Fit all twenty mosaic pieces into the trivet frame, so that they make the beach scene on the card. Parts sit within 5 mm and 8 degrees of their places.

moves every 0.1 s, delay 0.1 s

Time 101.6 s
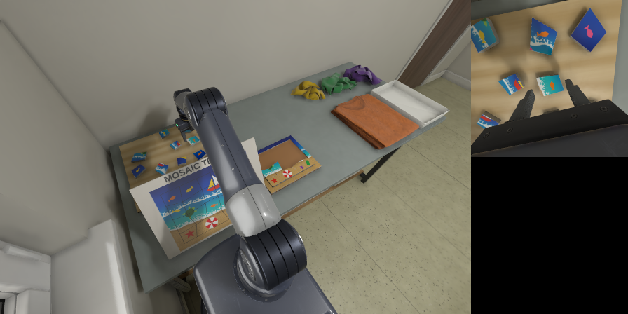C553 R452689422498600502580501560064e485591354 E471553

hold
hold
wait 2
R500500500
hold
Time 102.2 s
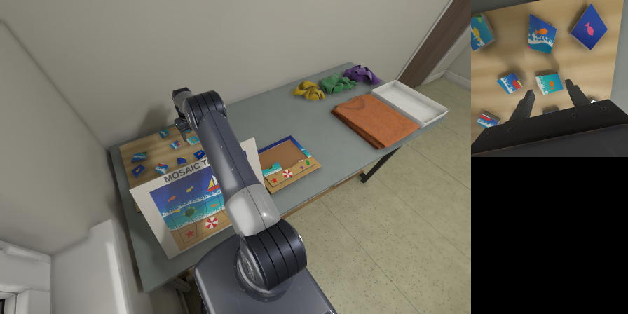C553 R452690422500600500580500560064e485593354 E471553

hold
R500499499
hold
R500500499
R501506499
R501512499
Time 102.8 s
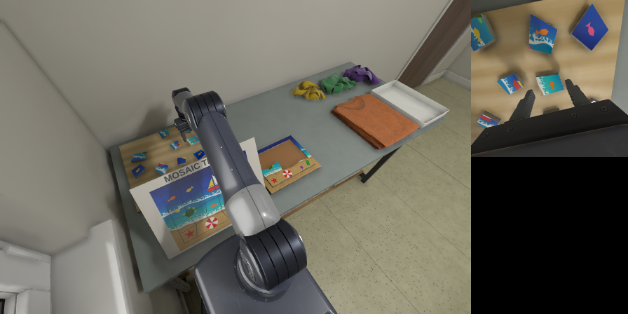C553 R452690422500600500580500560064e485593354 E471553

R501512500
R501509500
R501506499
hold
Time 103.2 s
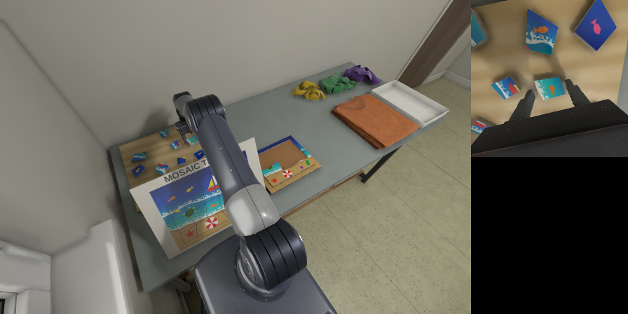C553 R452695422500600500580500560064e484596355 E471553

hold
R501498499500500500484
hold
hold
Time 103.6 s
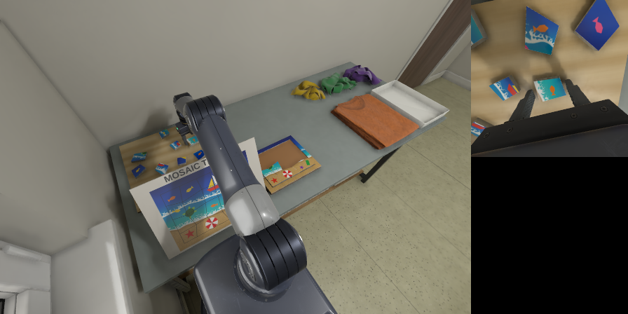C553 R452696422500600500580500560063e484597355 E471553

hold
hold
R500500499500500500494
R500496499
R501488500
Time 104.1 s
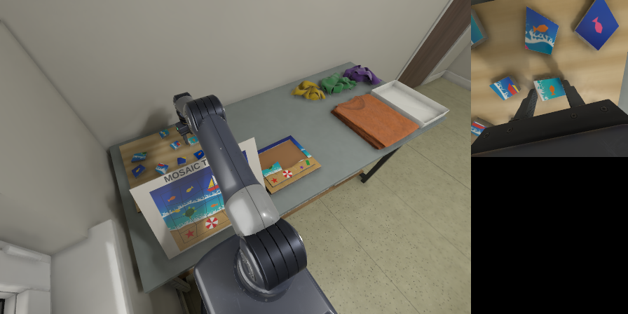C553 R452695422500600500580500560053e484597355 E471553

R501486500
R501492499
hold
hold
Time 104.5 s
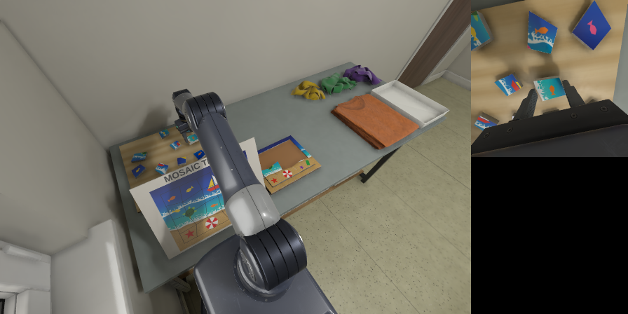C553 R452692422500600500580500560053e485594355 E471553

hold
R504495499500499500500
R510491499500497500500
R525490497500492500500
R541493494500486500500
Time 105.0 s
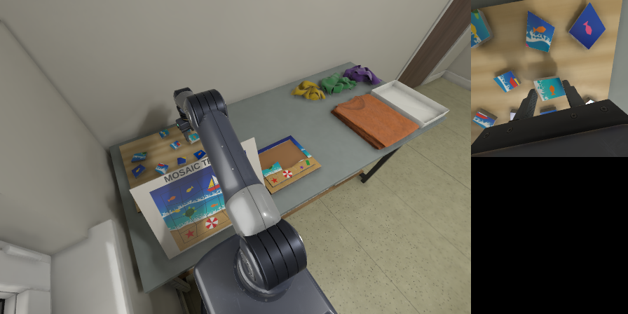C553 R455689421500600500578500563053e486592354 E471553

R556494492500481500500
R566495491500478500500
R570495489500476500500
R570496487499476499500
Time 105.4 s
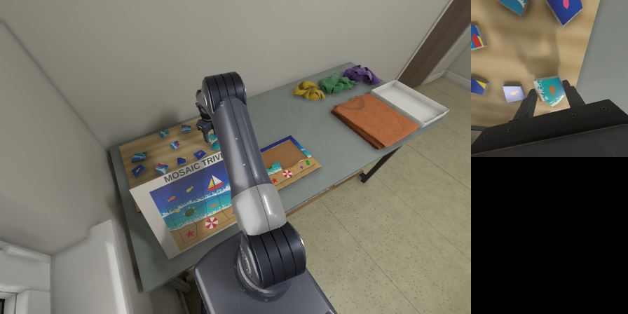C553 R480687418499600500556500583053e497579354 E471553

R570497485500476499500
R570497484500476499500
R569497481500476499500
R567499478500476499500
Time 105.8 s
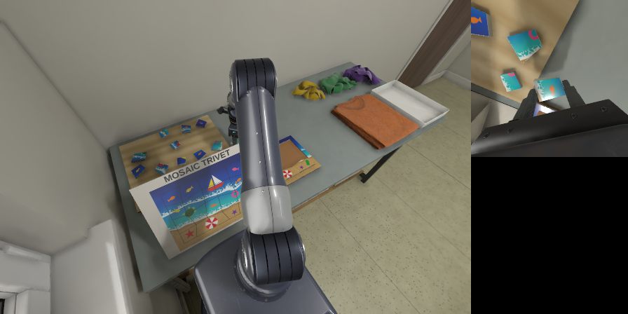C553 R510686411500600500523500597053e514570352 E471553

R566500475500476499500
R566500472499476499500
R562500468499476500500
R559501466500476500500
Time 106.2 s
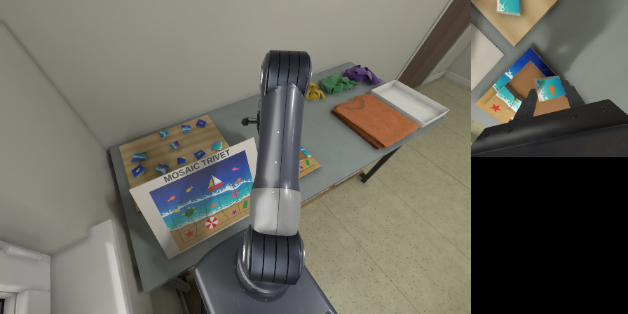C553 R539687400500600499486501599053e530563348 E471553

R549502468500480499500
R539503472500484499500
R524506482500489499500
R511508491500495500500
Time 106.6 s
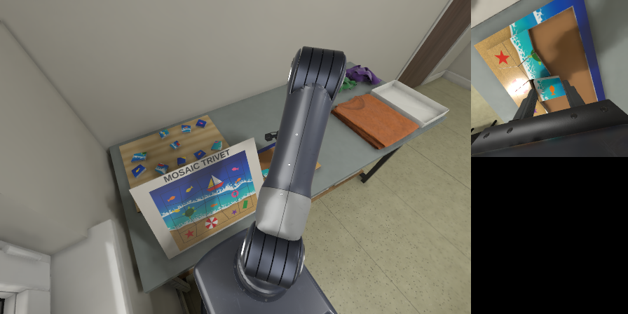C553 R557688388500600500461500592053e543560342 E471553

R503505496500498500500
R500501499
hold
hold
hold
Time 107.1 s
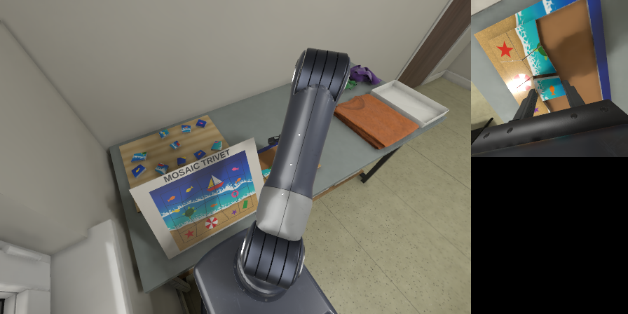C553 R560690386500600500457500590053e545561342 E471553

hold
R500503499
R500506499
R500507499
R500507499
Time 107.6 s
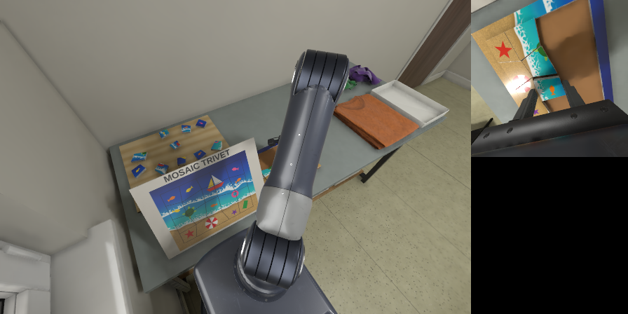C553 R560692386500600500457500590053e545562343 E471553

R499506497
R499503496
R499501497
hold
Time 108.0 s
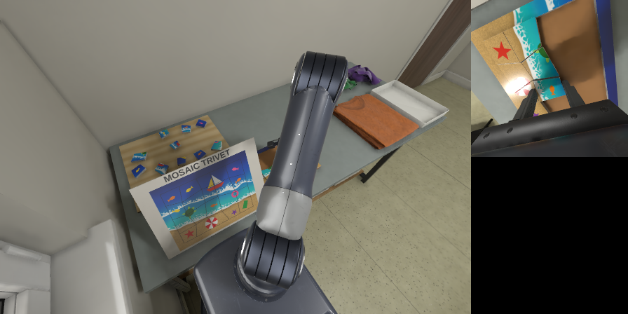C553 R560694385500600500457500590053e546563344 E471553

hold
R500500499500500500514
R500500499500500500504
hold
hold
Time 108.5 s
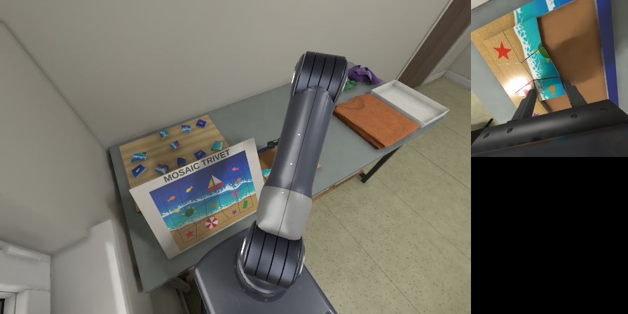C553 R560694385500600500457500590057e546563344 E471553

R500496499
R500488499
R498484501500500500508
R496485504500501500500
R488488512500503500500
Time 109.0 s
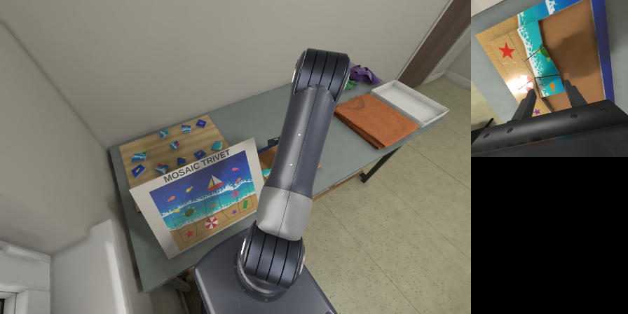C553 R560690385500600500457501590060e545560342 E471553

R477492521500506500500
R463495528500510500500
R449496532500512500500
R439497530500513500500
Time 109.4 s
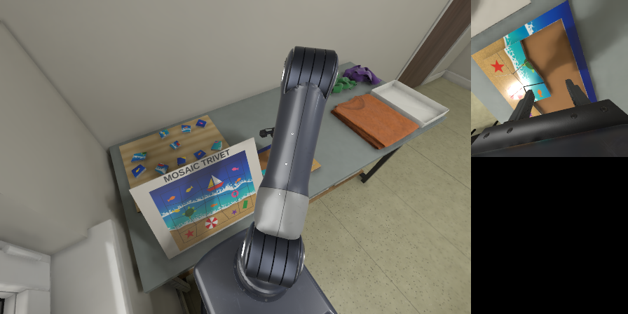C553 R552687392500600500463501593065e538560344 E471553

R436498524501514500500
R433499518501514501500
R432499515500514501500
R432500513500514501500
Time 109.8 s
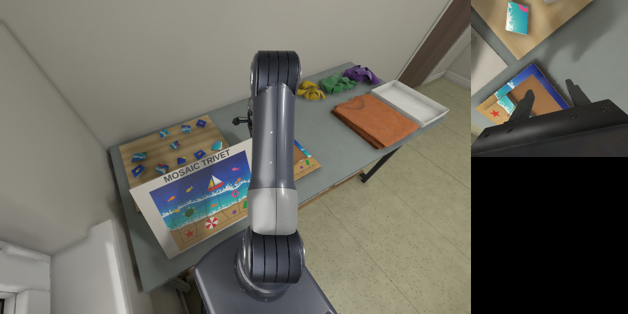C553 R523686405501600500485500599065e522564349 E471553

R434502512500513500500
R440502512500512500500
R448503512501511501500
R463506510501508501500
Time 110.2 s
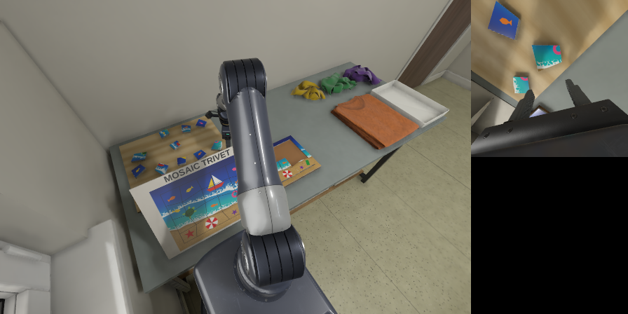C553 R494686411501600499505501600065e506570351 E471553

R480509505500504501500
R493507502500502501500
R498503500
hold
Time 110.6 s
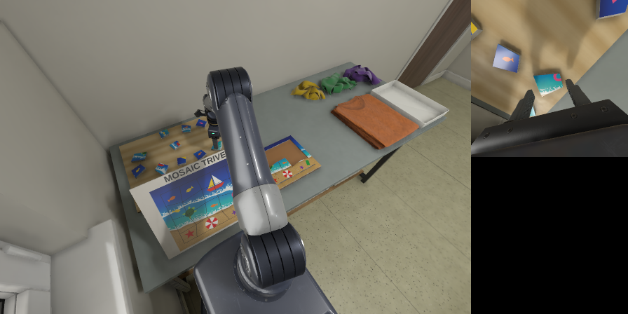C553 R483690414501600499513501599065e501576353 E471553

hold
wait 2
R501506499
R500513499
R500514499
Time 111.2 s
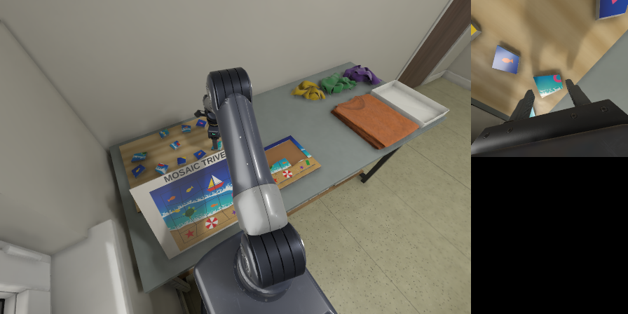C553 R483691414500600499514501599065e500576353 E471553

R500509499
R501504499
hold
R501500500
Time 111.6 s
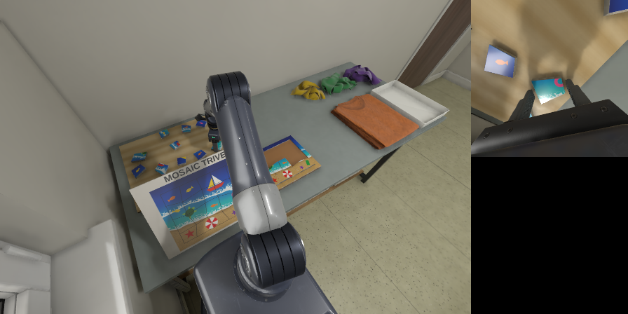C553 R483695414500600499513501599065e500579355 E471553

R500500500500499500484
hold
R500499499500500500500
R501499499
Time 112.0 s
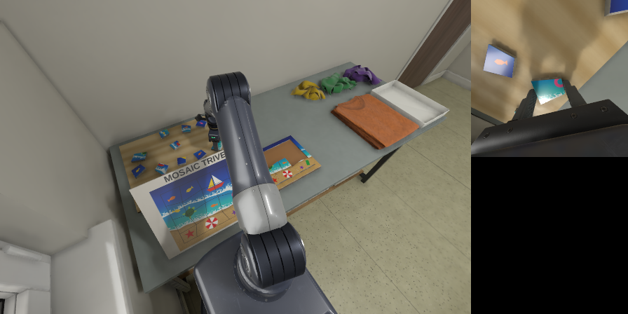C553 R483696414500600499513501599056e500580355 E471553

R501498499
R501491499500500500494
R500485499
R500488500
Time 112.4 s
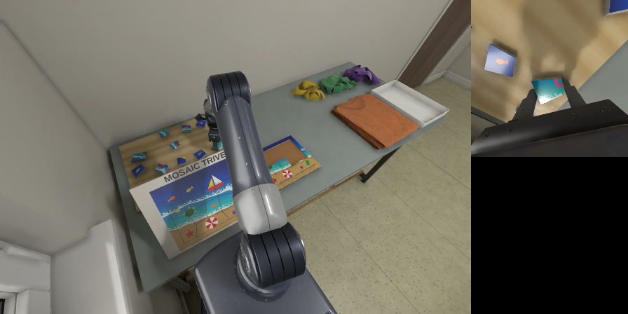C553 R483694414500600499513501599055e500579354 E471553

hold
hold
hold
R504494498500501500500
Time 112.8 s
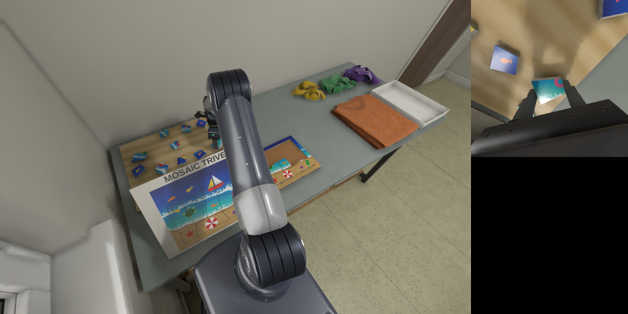C553 R483692414500600499513501599055e500577354 E471553

R509490497500503500500
R522490494500507500500
R536493490500511500500
R549494488500515500500
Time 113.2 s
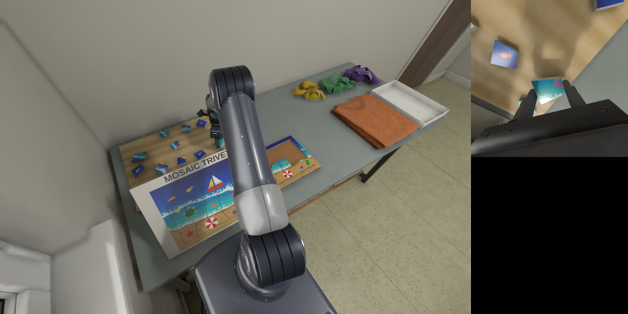C553 R488689413500600499518501598055e503574352 E471553

R558494486500518500500
R561496484500519500500
R563497483500520500500
R562497484500520499500
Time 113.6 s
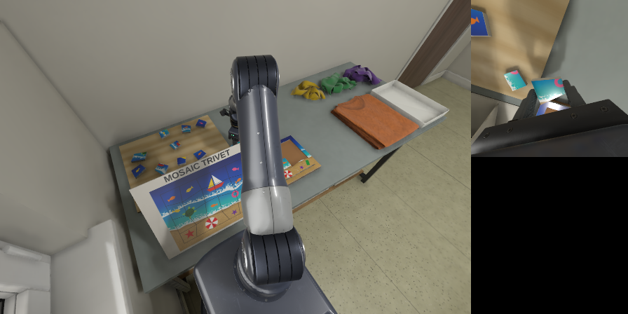C553 R511687407500600499543501590055e516566350 E471553

R562497484500520499500
R562499484500519500500
R563499484500519500500
R563500484500520499500
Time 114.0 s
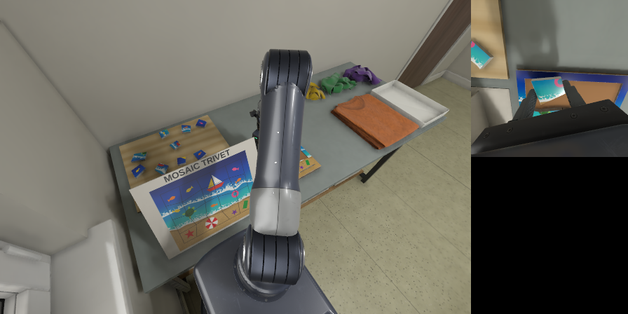C553 R538686400499600500568501574055e532562347 E471553

R559501484500519499500
R552503486500516500500
R542504489500513500500
R525506493499508499500
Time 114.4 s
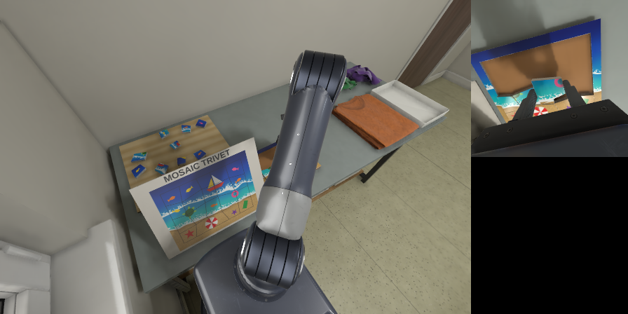C553 R564687393499600500585501552055e546563344 E471553

R512508497500504499500
R504506499
hold
hold
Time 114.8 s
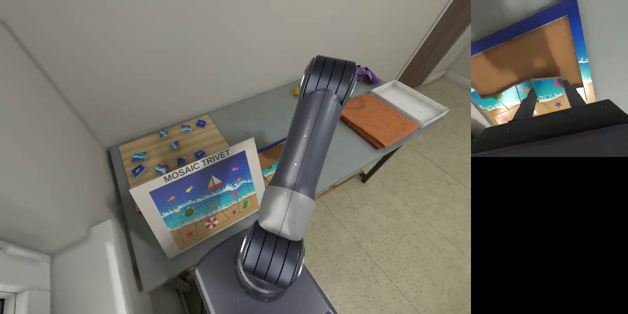C553 R571690391500600500589500545055e551565344 E471553

hold
R500499499
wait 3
R500502499
R500505499
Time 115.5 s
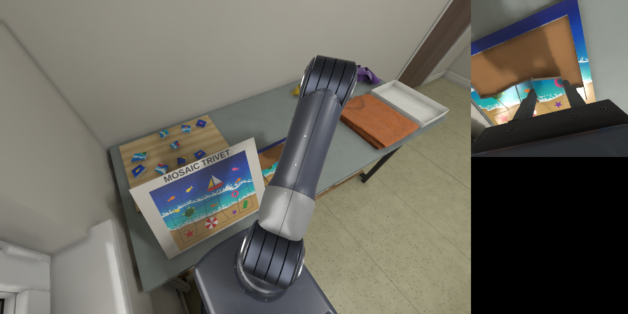C553 R571690391500600500589500545055e551565344 E471553

R500506499
R500507499
R500506497
R499503495
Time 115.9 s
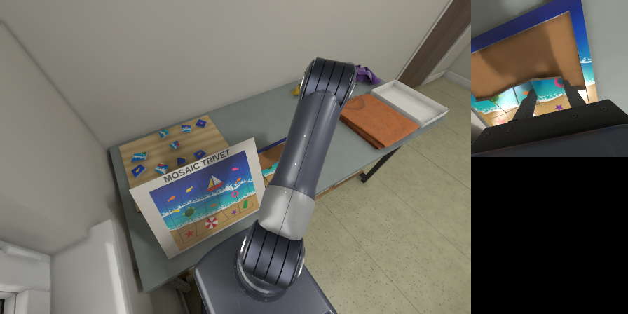C553 R571693391500600500589500545055e552567345 E471553

R499501496
hold
hold
hold
R500499499500500500514
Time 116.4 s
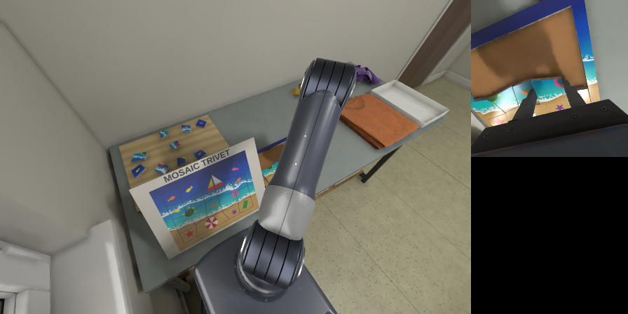C553 R571694390500600500589500545055e552567345 E471553

R500499499500500500504
hold
hold
hold
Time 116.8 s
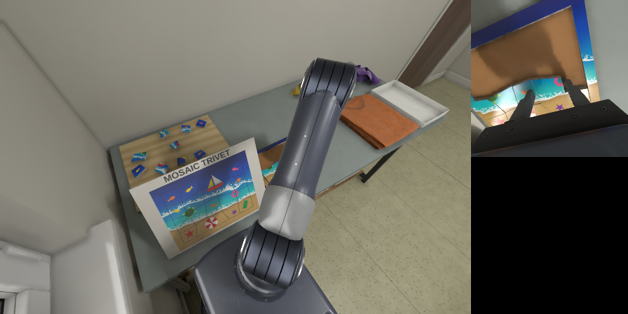C553 R571694390500600500589500545064e552567345 E471553

hold
R499496500
R500488500
R498484500500500500496
R494485501500501500500
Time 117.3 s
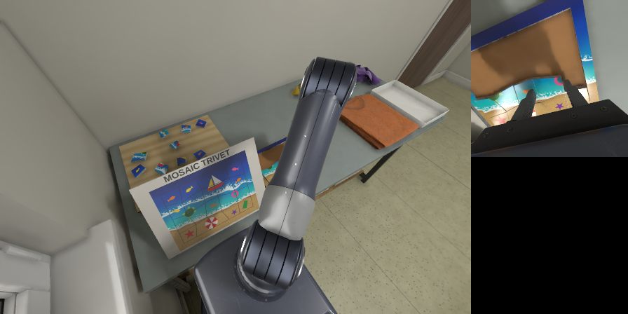C553 R571692390500600500589500545059e551566344 E471553

R484489505500505500500
R469492512500509500500
R454494521500513500500
R444496528500516500500
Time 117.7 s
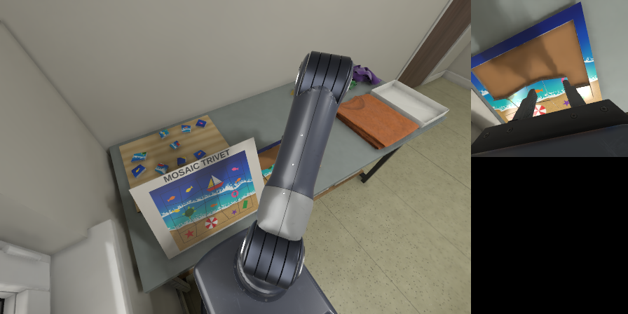C553 R563687393500600500592500538055e546562344 E471553

R438497531500518500500
R434498530500519501500
R432499522500519501500
R428499511501519501500
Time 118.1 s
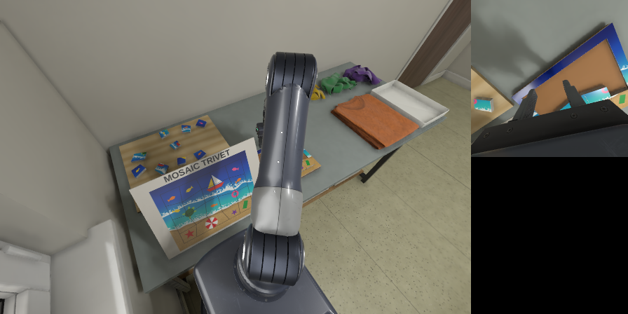C553 R538686406500600499599500513055e531565349 E471553

R432500495501519501500
R434501477500519501500
R444502467500518500500
R457503464501515500500
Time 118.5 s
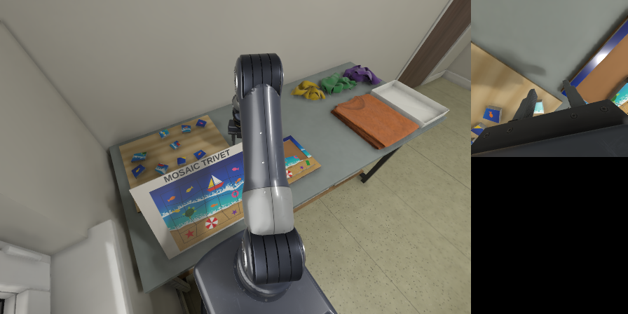C553 R508686405500600499599500484055e514565349 E471553

R472506470500511501500
R487508482500506501500
R496508492
R499504497
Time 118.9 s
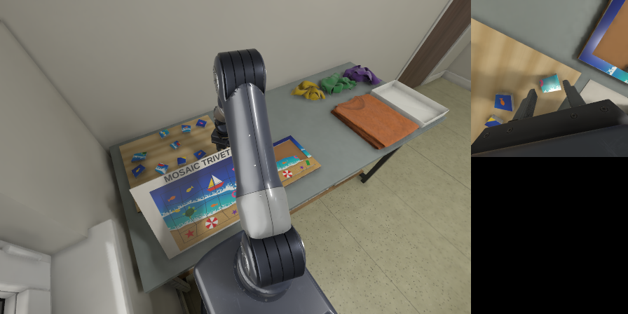C553 R494689393500600500595500467055e506562345 E471553

hold
R500499499
hold
R501503499
R501509499
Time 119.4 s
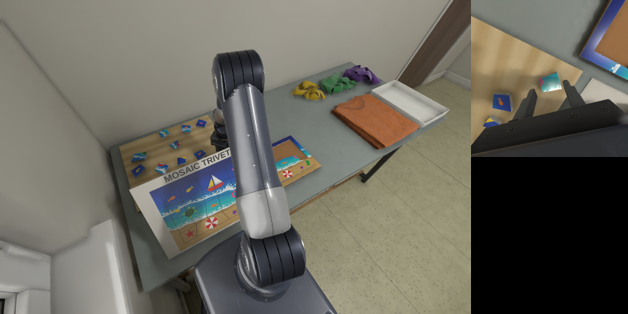C553 R493690393500600500595500467055e505562345 E471553

R501513500
R501512500
R501508499
hold
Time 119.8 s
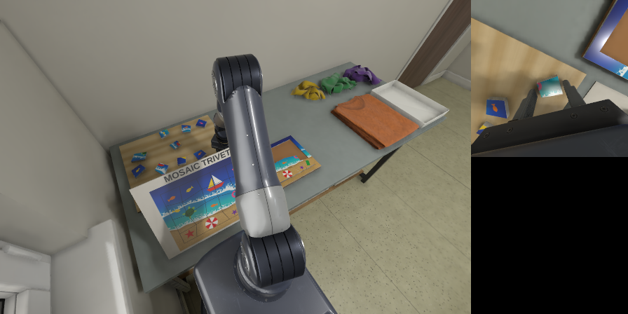C553 R494695393500600500595500467055e505566348 E471553

hold
R500499500500501500484
hold
hold
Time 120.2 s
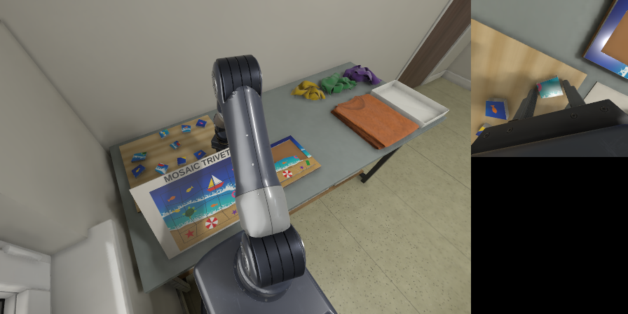C553 R494696393500600500594500467050e505566348 E471553

hold
R501498499
R501491499
R500486499500500500494
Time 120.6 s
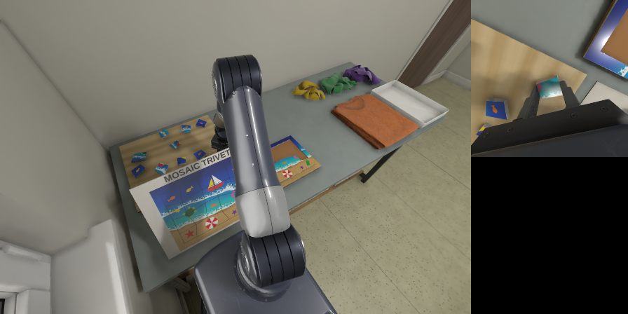C553 R494695393500600500594500467044e505566348 E471553

R500489499
hold
hold
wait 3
R503494502500499500500
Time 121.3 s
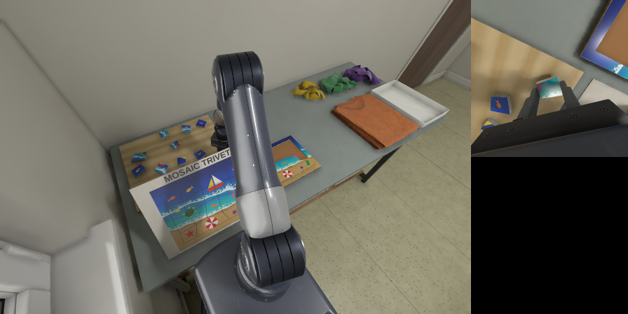C553 R494692393500600500594500467043e505564346 E471553

R506490507500497500500
R516490518500494500500
R527493527500491500500
R541495533500487500500
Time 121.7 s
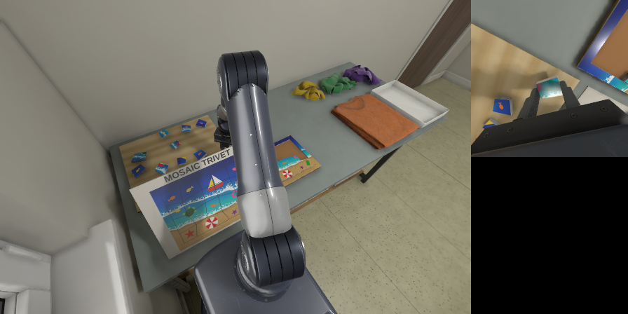C553 R499688398500600499596500473043e508563347 E471553

R553495533501484500500
R562496522501484500500
R566496510500484500500
R568497497500483499500
